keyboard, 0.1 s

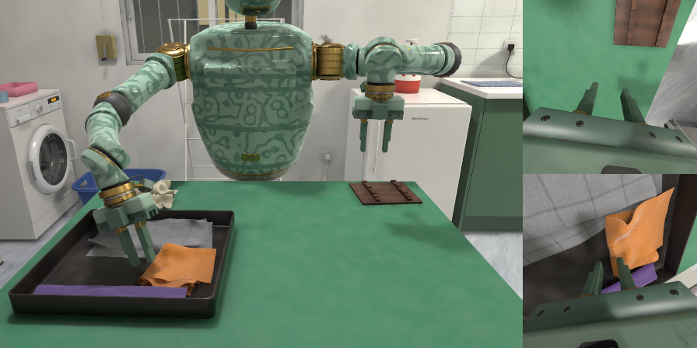R -242 443 695, 31 92 -24, 94 -34 -9, 25. L 273 288 940, 0 100 0, 99 0 -12, 41. Base. Camera 479, 0 36 93, 100 1 0

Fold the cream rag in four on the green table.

R> a4 r7 w1 j2 z2
